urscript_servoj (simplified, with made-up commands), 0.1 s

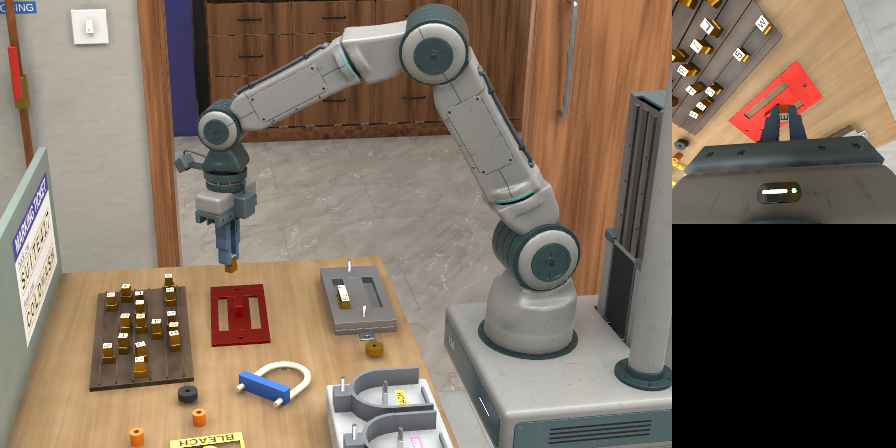R joints -5 23 -21 98 9 60 16, 551 -102 92, 1 -1 -100, -58 -81 0, 12. Torso joints 429. Base. Camera 578 1313 737, -13 -91 -39, -99 14 0
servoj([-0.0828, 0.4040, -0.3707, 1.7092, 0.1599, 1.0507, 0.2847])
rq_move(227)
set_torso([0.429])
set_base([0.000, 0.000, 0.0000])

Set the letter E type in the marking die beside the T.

servoj([-0.1808, 0.2513, -0.4639, 1.9369, 0.1265, 0.9864, 0.6625])
rq_move(255)
set_base([0.000, 0.000, -0.0001])
